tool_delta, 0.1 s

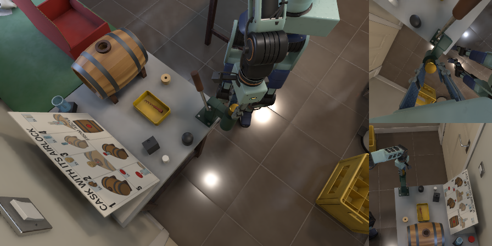R 167 620 302, 0 100 0, -18 0 98, 32. Camera 1610, 0 93 37, 100 0 0

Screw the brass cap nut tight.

R499499501500500554468
